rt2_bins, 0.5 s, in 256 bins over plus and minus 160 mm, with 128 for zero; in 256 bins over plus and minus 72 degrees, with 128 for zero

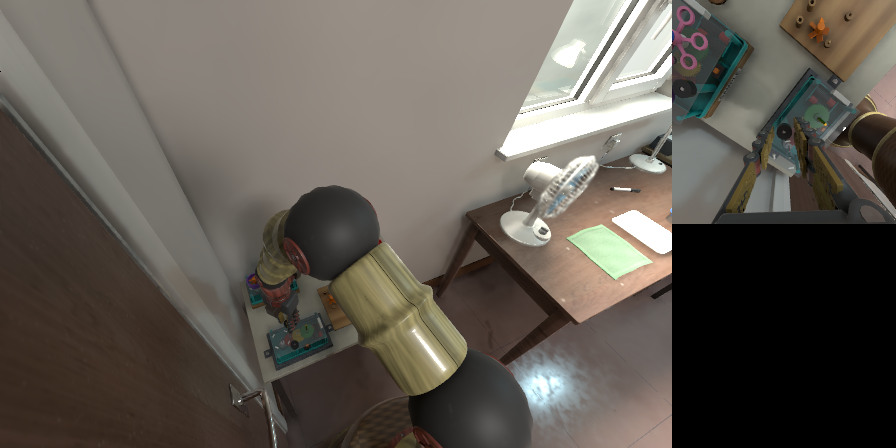R 467 262 94, 0 -1 -100, -60 -80 1, 32. Camera 55 182 977, 66 -12 -74, -17 -99 0

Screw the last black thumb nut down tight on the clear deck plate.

0 128 128 128 128 129 190 230
